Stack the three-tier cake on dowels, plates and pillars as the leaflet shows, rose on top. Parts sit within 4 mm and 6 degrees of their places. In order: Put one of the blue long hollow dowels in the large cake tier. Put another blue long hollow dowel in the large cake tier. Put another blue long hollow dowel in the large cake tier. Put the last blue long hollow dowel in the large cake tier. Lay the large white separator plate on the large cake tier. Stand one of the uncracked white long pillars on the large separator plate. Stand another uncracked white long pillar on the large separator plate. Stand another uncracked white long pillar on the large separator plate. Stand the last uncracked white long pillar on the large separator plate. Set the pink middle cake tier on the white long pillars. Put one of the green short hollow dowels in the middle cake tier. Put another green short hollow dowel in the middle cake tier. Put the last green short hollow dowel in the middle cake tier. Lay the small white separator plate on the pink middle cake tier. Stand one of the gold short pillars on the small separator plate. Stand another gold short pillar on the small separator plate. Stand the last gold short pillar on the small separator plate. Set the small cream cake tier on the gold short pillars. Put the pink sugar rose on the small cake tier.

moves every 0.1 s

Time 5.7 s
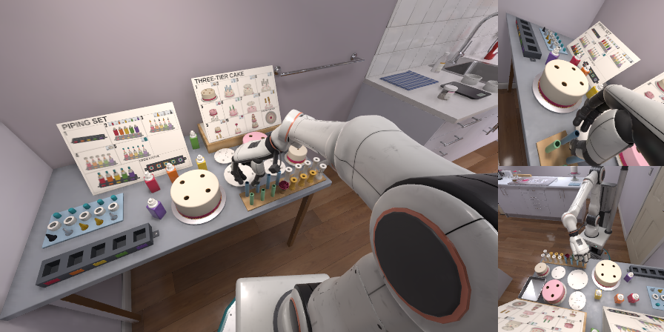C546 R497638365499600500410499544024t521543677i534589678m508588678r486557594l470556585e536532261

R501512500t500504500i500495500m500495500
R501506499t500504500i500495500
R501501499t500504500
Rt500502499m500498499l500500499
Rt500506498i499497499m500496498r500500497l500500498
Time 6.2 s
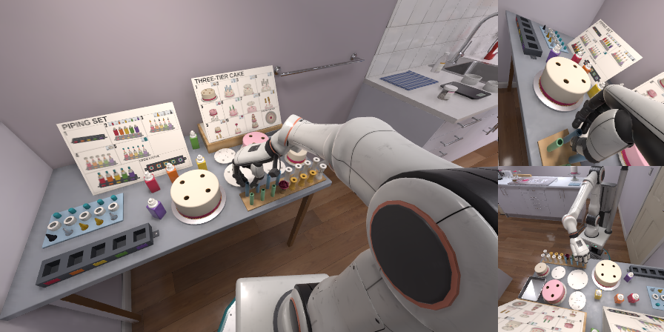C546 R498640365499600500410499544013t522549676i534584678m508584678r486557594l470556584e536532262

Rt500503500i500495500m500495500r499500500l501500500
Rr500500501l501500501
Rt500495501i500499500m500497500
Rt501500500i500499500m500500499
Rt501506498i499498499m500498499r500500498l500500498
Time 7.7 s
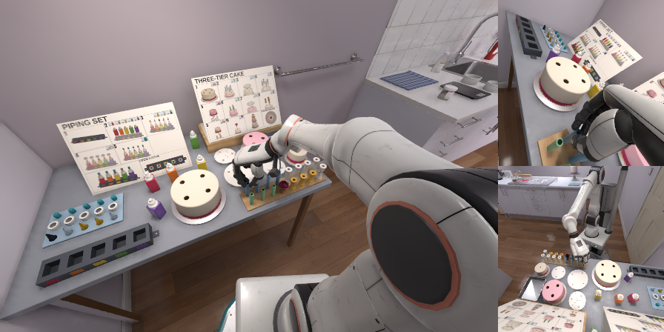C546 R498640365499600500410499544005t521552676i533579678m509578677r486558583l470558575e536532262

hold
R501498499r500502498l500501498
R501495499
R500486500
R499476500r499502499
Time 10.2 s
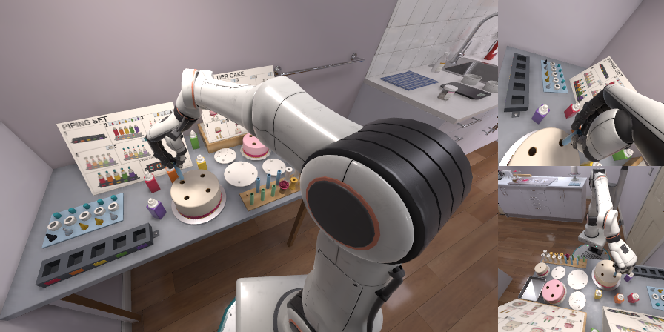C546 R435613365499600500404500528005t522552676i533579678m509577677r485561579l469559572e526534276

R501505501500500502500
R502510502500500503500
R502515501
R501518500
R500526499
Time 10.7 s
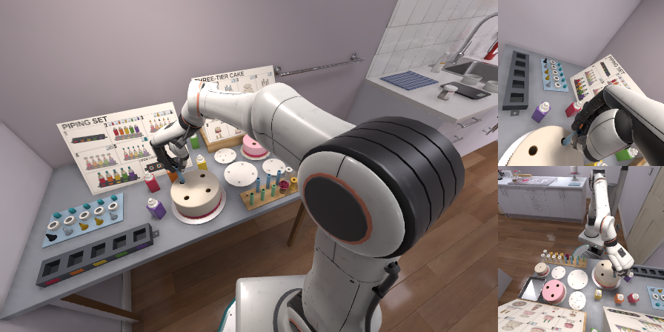C546 R435620365497600500404497528004t522552676i533579678m509577676r485561579l469559572e525534277

R501533499
R502537499t501508498i499495498m500497499
R502532500t501507498i499496498
R502521500t500502500i500498500m500499500
R502511499t499499500i499500500m500501500
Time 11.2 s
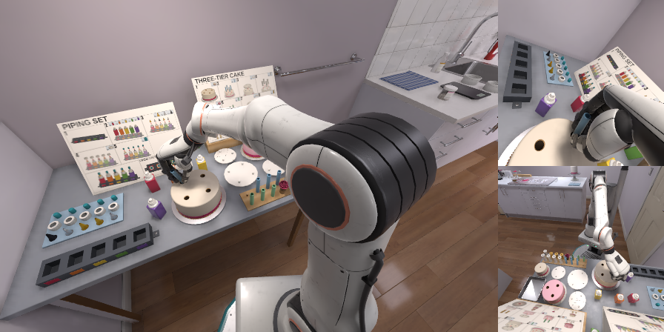C546 R435633365497600500404497528005t523552676i534580679m509577676r485561579l469559572e523535280

R502505499t499498500i499500500
Rt499498500i499501499m500502500
Rt500497500i500502500m500503500
Rt500494500i500507499m500508500r500499502l500499502
Rt500489501i500514500m500515501
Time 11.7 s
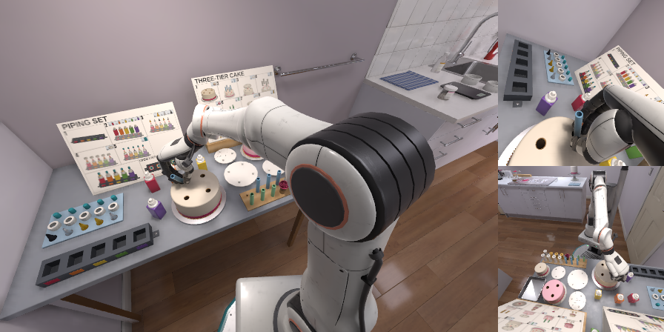C546 R435634365497600500404497528016t522547676i533585678m509583676r485560580l468559573e523535280

Ri500511500r500497508l501497507
Rt499495500m500507501r500498506l501498504
Rm500502501r501496507l501498508
Rr501498505
Rt500499500l501499506
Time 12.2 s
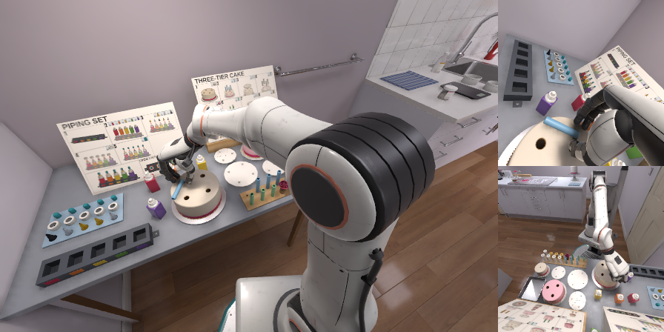C546 R435634365497600500404497528032t521540676i533594678m509594678r486556589l469556582e523535280

Rr500500503
R501497500r499501502
R501492500r499501502
R501488499
R501487499r500501501
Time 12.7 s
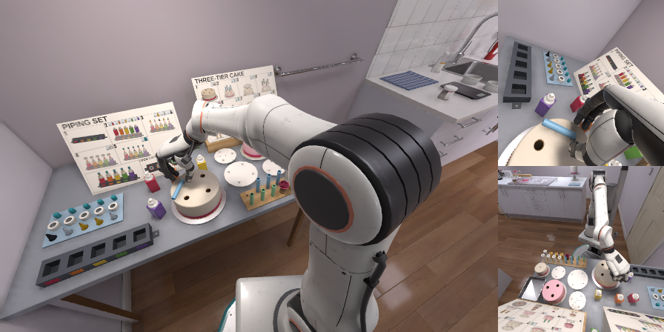C546 R435631365497600500404497528033t521539676i533594678m509594678r486557593l470555585e524535280

R501491499
hold
R501498499
hold
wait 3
Rt500494502i500508502m500495497
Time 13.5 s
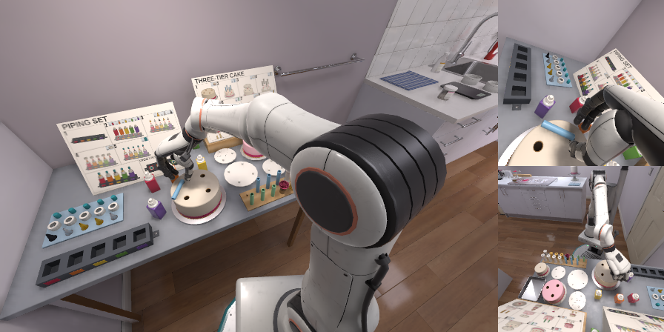C546 R435629365497600500404497528033t521539676i533594678m509594678r486557593l470555585e524534279

Rt500478504i497526504m499478480
Rt500461502i496543501m499467452
Rt501458498i492540497m500475438
Rt500466495i492529494m501490455
Rt500481496i492514496m501499479
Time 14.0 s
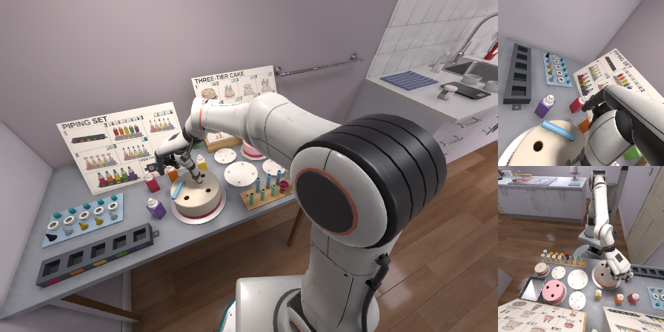C546 R435629365497600500404497528092t521489676i524646677m508561612r486557593l470555585e524534279

Ri496506498m501500493
Rm500501494
Rt500507501i499497501
R501499500497499501500t500513502i499492502m500501498
R502498501492499502500t500516501i500489502
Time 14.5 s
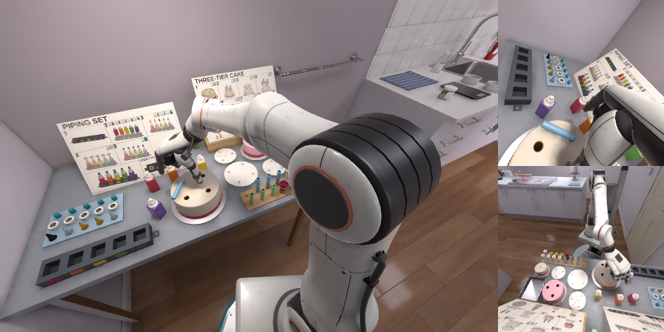C546 R435629365496600496404497527087t521494677i521643678m509562606r486557593l470555585e524535280

R502498502488498502500t500512500i500489501
R502498503485497503500t500510500i500489500
R501498503483497503500t500511500i500490500
R502498503483498503500t500514500i500490500
R502498502483498503500t500511500i500490500
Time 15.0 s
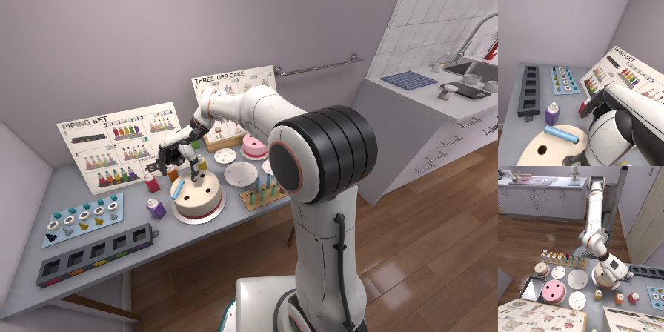C546 R435628365492596472403499523062t521511677i521627678m509562606r486557593l470555585e519539293

R502498502483497504500t500510500i500490500
R501499502483497503500t500509500i500490500
R501499502483497503500t500509500i500490500
R501499501483497503500t500508500i500489500
R502500501483498503500t500509500i500488500
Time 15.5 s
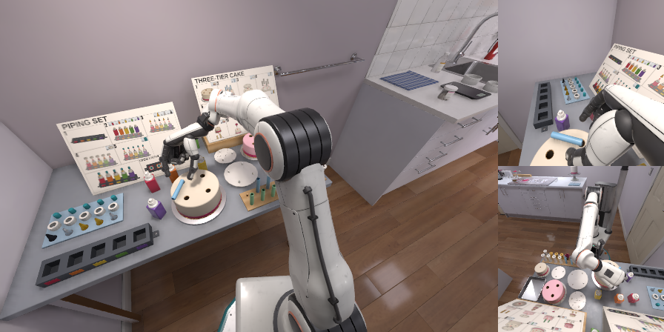C546 R435627365489580441401499517037t521527677i521609678m509562606r486557593l470555585e515549309

R502500501486498502500t500509500i500487500
R501500501490498502500t500510500i500488500
R501499500494499501500t500503500i500493500
Rt500504500i500496500
Rt500503499i500495499m500500499
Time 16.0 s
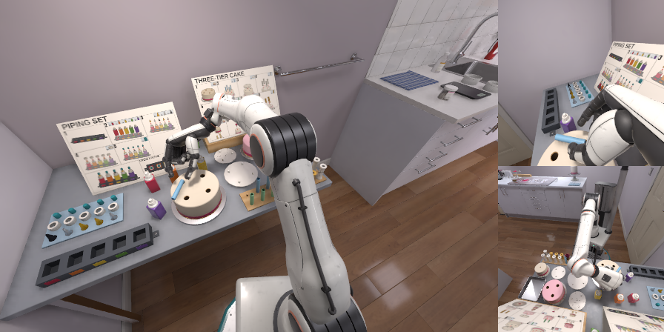C546 R436627365489571431401500515022t521536677i522596679m509562606r486557593l470555585e513555316

Rt500502500i500498500m499500500
Rt500501500m500500501
Rm500500501
R501499498
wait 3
R500504499t500503499i500496499
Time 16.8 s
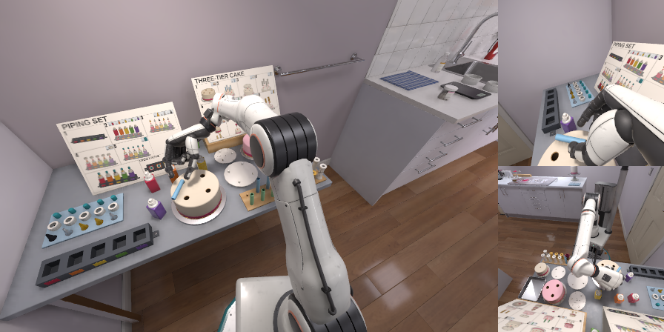C546 R436627365489571431401500515019t521538677i522595679m509561606r486557593l470555585e513555316

R500510499500500501500t500507499i500491498m500500498r500500498l500500498
R501513499t500502500i500496499m500500499r500500501l501500500
R501512499t500506499i500494499m500500498r500500498l501500498
R501513499500500500500t500498501i499503501m500500501r500500501l500500501
R501512499r500500501
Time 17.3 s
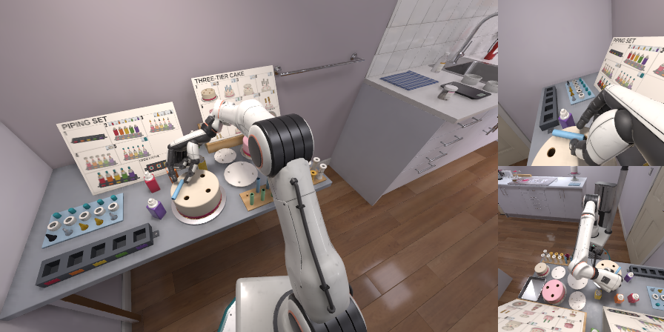C546 R435633365489571431401499515010t522544676i522588677m509561604r486557592l470555583e512557318

R501506499l500500501
Rt500499500
Ri500501500
Rt499506500i501494500m499500500
Rt499505500
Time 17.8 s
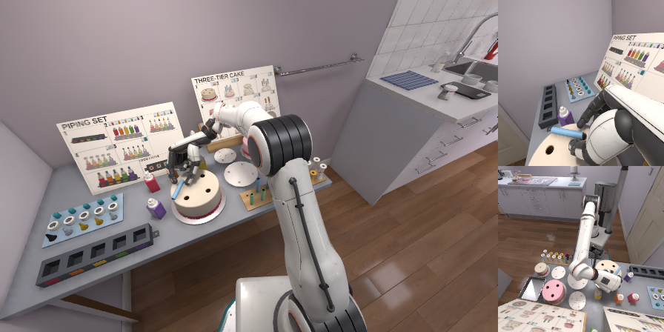C546 R435635365489571431401499515013t522542677i522591678m509561605r486557594l470555585e512557318

Rt499505500i501494500
Rt499506500i501494500
Ri501494500
Rt499506500i501494500
Rt499507500i500494500m501500500
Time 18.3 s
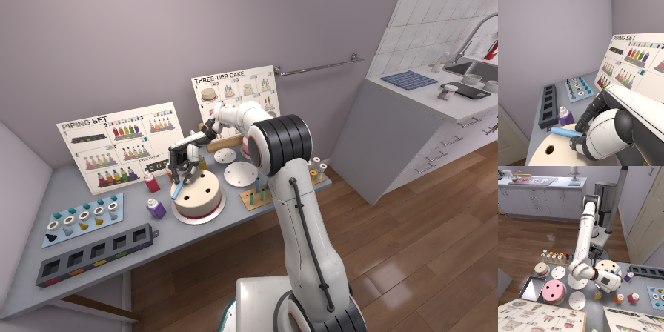C546 R435635365489571431401499515001t523548677i524581679m508561605r486557594l470555585e512557318

Rt499503499i499498499
Rt499508497i500493497m500500499r500500499l501500499
Rt500513495i502488495m500500495r500500496l501500496
Rt500514495i502487495
Rt500515495i502486495m500500495r500500496l501501496
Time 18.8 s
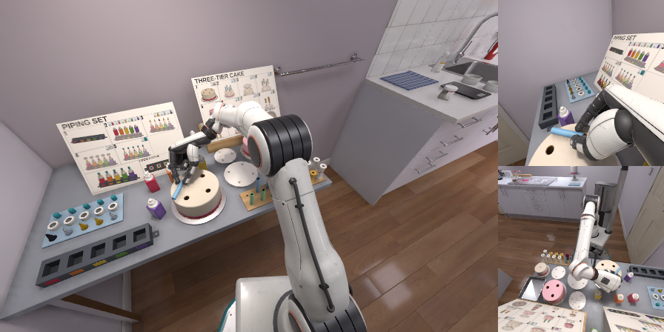C546 R435635365489571431401499515000t523551677i523579678m509562601r486557590l470555581e512557318

R501500499t500515495i502486495m500500495r500500496l501501496
Rr500500496
Rm500500496r500501496l500501497
Rm500500496r500501496l500501497
hold
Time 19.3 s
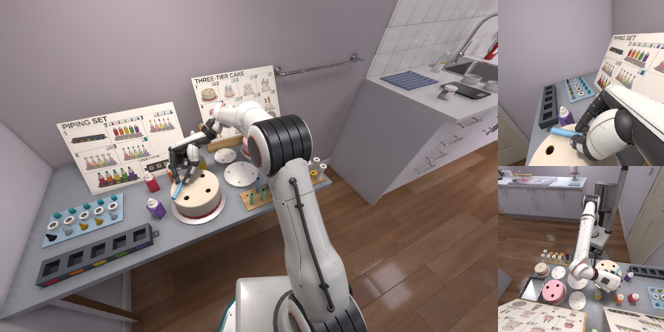C546 R435635365489571431401499515000t523551676i523579678m509562595r486558584l470557576e512557318

R501499499m500500496r499501496l500501497
R501497499m500500496l500501497
R501490499
R501478499t500512496i502489496m500501497r500502498l500501498
R501468498504499501500t499502499i500498499m500502499r500502499l500501500
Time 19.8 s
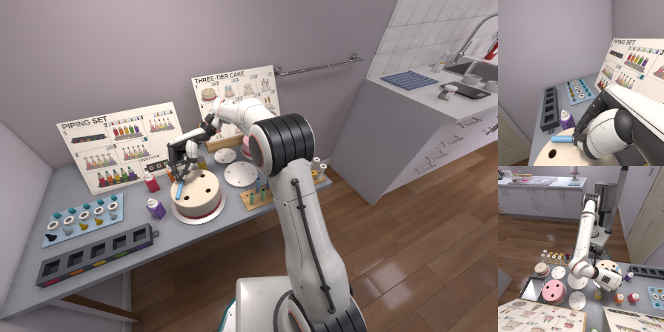C546 R435629364489572431401499515000t522558674i524573676m509563590r486559580l469559572e513556317

R501461497510497501500t500503499i500497499m500501501r500502500l500500501
R501466496514496501500t499495502i499505502m500499516r500498514l501496512
R501482497511497501500t499499502i499502502
R501495499r500498511
Rt500503501i500497501
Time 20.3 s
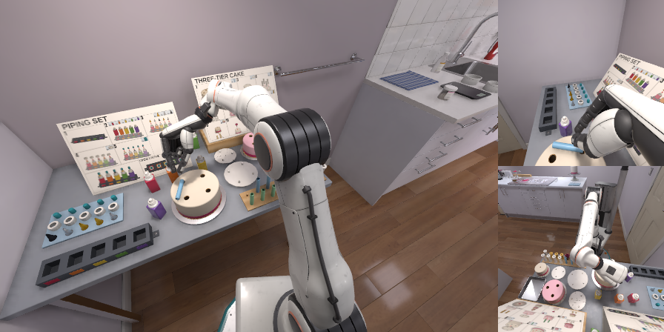C546 R435619364490582443401495510000t521555677i523576678m509562605r486557594l470555584e515549309

Rt500505500
Rt501505498i501495498m500500499r500500499
R501500499t501506498i501494498l500501499
R500504500498498499500t501498499i500503499
R500509500495495499500t500487501i498515501m500500501l501500500
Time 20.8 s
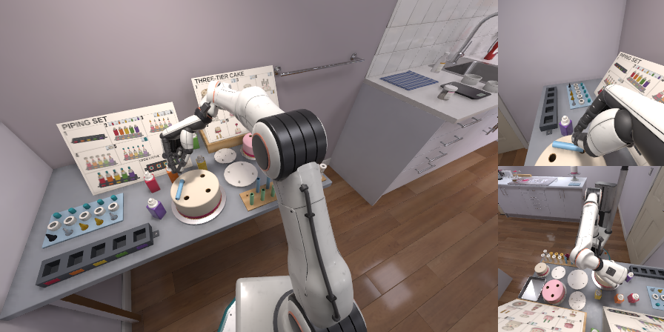C546 R435620365491581442401496509000t521557676i523575678m509562604r486557593l469556583e514550311

R499513501493493499500t500481501i498520500r500500501l501500501
R499514501492493499500
R500514501492493498500l500500501
R500514500494494498500
R500514500496496499500
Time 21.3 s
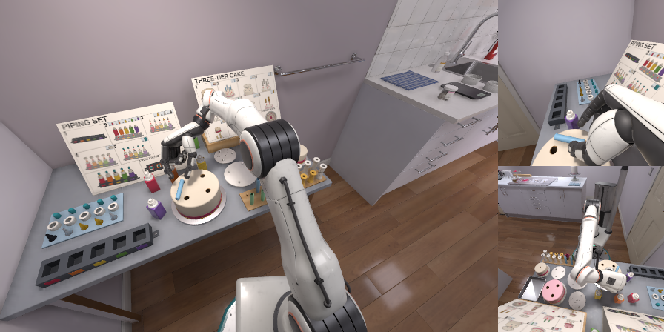C546 R435628365502572431400500496019t521538677i522594678m509562606r486557594l470555585e508562321

R501513499
R501512499499500500500
R501510499
R501506500
hold
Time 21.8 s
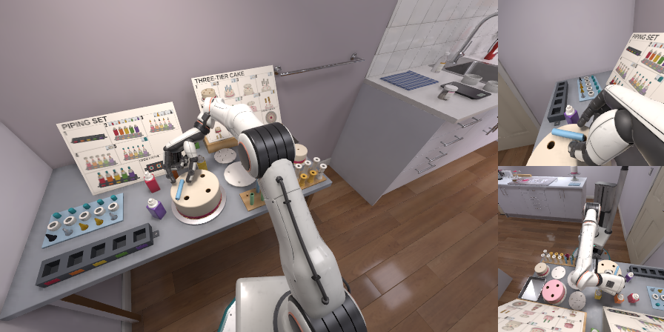C546 R435633365503571430400500496019t521538677i522595678m509562606r486557594l470555585e507565324

hold
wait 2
R501499499t500503500i500498500
R501501498
R501503498
R501503498t500501499
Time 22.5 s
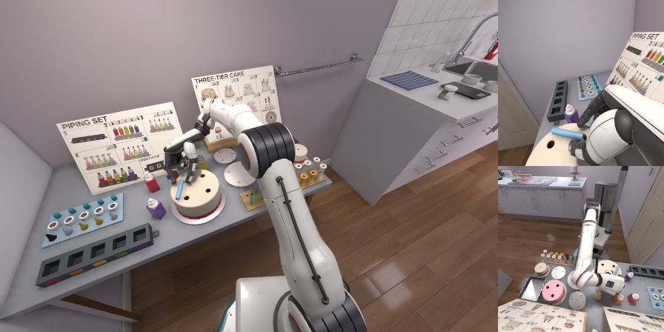C546 R435634365503571430400500496015t522541677i522593678m509562606r486557594l470555585e507565324

R501502499
R501501499
R501501499
R501501499
R501499499
hold
Rt499499501
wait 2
Rt499499500
Rt499504500i500495500
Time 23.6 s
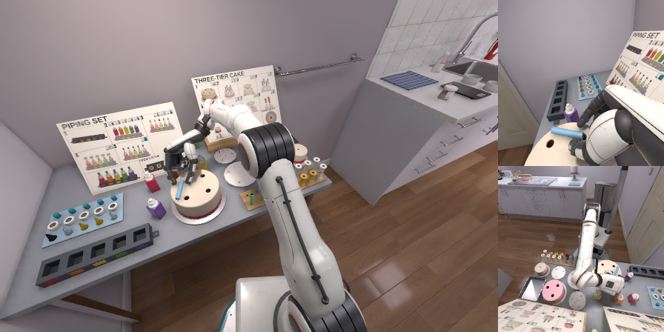C546 R435635365503571430400500496015t522541677i522593678m509562606r486557594l470555585e507565324

Rt499506500i500494500
Ri500494500
Rt500506499i501495499m500499499r500500499l500500499
Rt500510497i501491497m500499495r500500496l501500497
Rt501515496i502488497l501501496
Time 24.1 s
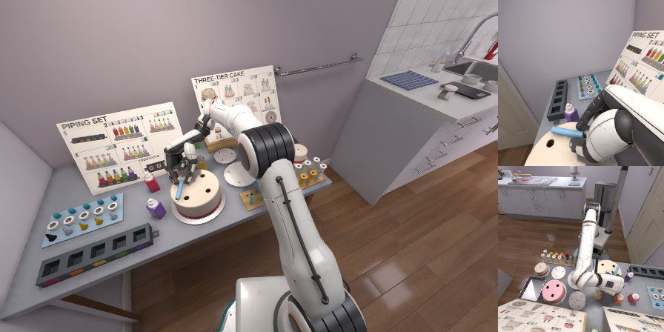C546 R435635365503571430400500496006t522546677i522585678m509562605r486557593l470555584e507565324

Rt500512497i501490497m500500495r500500496l501501496
Rt500507498i501494498m500500495r500500496l501501496
Rt500507498i501493498r500500496
Rt500508498m500500496r500501496l500501497
Rm500500496r500501496l500501497
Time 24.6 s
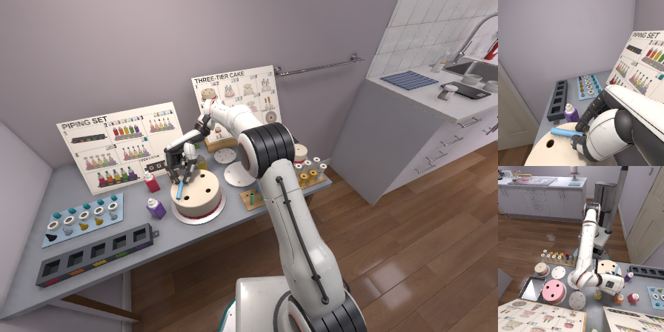C546 R435635365503571430400500496000t522551676i523580677m509562597r486557586l470557578e507565324

Ri501493498m500500496r499501496l500501497
Rt500509498i501492498m500500496r499501496l500501497
Rt500506498i500495498m500500498r500500498l500500499
Rt500501500i500499500m500500501r500500501l500500501
Rt500499500i500501500m500500503r501500503
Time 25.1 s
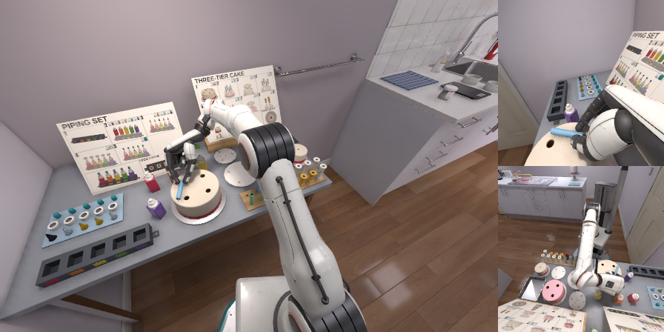C546 R435635365503571430400500496000t522551676i523581677m510562593r486558582l469558575e507565324

Rt500498500i500502500r500500502
Rt500498500
Rt500498500i500502500
hold
Rt500498500
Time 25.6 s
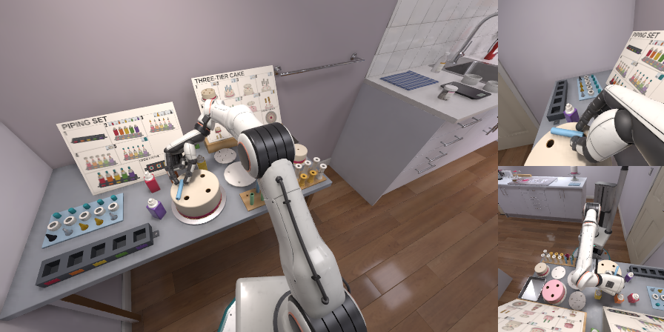C546 R435635365503571430400500496003t522548676i523584678m510562595r486558584l469558576e507565324

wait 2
R501500499i500500499
R501501499
hold
R501501499t499500500
R501502499i500500501
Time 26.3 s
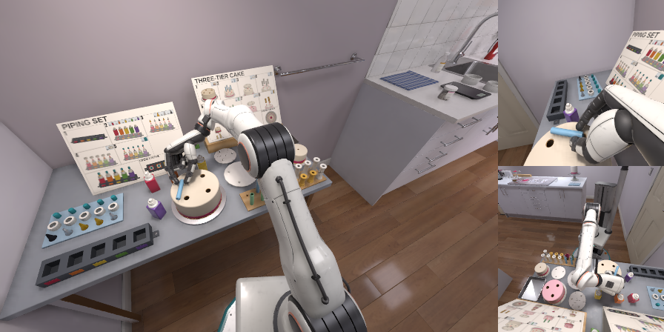C546 R435635365503571430400500496003t523548676i523583677m510562595r486558584l469558576e507565324

hold
R501499499t498500500
Rt497500500
hold
R501499499
Rt497500500
hold
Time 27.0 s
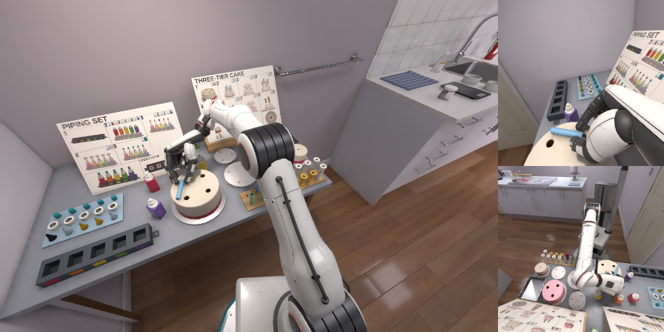C546 R435635365503571430400500496004t523548676i523584678m510562595r486558584l469558576e507565324

Rt498499500i499502500m499500510r500499510l501497509
Rt499503499i500498499m499500509r500499508l501497508
Rt499507498i500494498m499500503r499501503l501499503
Rt500511497i501489497m500500495r500500496l501501496
Rt500508498i501493498m500500495r500500496l501501496
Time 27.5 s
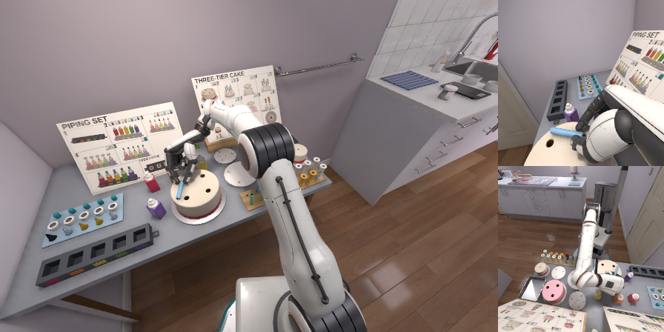C546 R435635365503571430400500496000t522551675i523581677m509562599r486557589l470556580e507565324

Rt499503499i500498499m500500496r500500496l501501497
Rt499501500i500500501m500500496r500501496l500501497
Rm500500496r500501496l500501497
Ri500498500m500500496r500501497l500501497
Rt500504499i501496498m500501496r499501497
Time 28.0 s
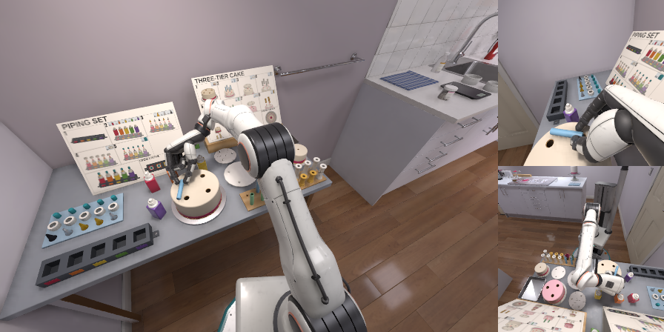C546 R435635365503571430400500496001t522550676i523582678m509562595r486558584l470558576e507565324

Rt500505499i501495498l500501498
R501500498t500506499m500501497r499501497l500501498
R501499496m500501497r500502498l500501498
R501499493i500496499r500502498
R501499491t500504499
